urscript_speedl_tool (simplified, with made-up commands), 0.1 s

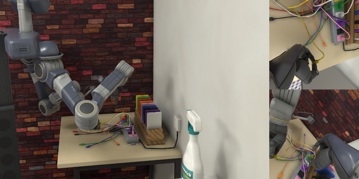R -107 510 1711, 2 97 25, -42 -22 88, 17, tips 15 24 124, 15 69 125, 6 43 74, -10 40 66, -21 39 59. L -176 633 1641, 65 40 -65, 5 -87 -49, 0, tips 18 -36 106, 19 -52 108, 7 -45 63, -10 -42 56, -22 -42 51. Base. Camera 739, 0 26 97, 100 1 0

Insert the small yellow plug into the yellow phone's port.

right: speedl(in_tool([0.000, 0.000, 0.000, 0.00, 0.00, 0.00]), a=5)
right: rq_move(209)
right: set_thumb([0.000, 0.000, 0.000])
right: set_index([0.000, 0.000, 0.000])
right: set_middle([0.000, 0.000, 0.000])
right: set_ring([0.000, 0.000, 0.000])
right: set_little([0.000, 0.000, 0.000])
left: speedl(in_tool([0.133, -0.013, -0.083, -0.06, -0.68, 0.27]), a=5)
left: rq_move(255)
left: set_thumb([0.000, 0.000, 0.000])
left: set_index([0.000, 0.000, 0.000])
left: set_middle([0.000, 0.000, 0.000])
left: set_ring([0.000, 0.000, 0.000])
left: set_little([0.000, 0.000, 0.000])
set_base([0.000, 0.000, 0.00])
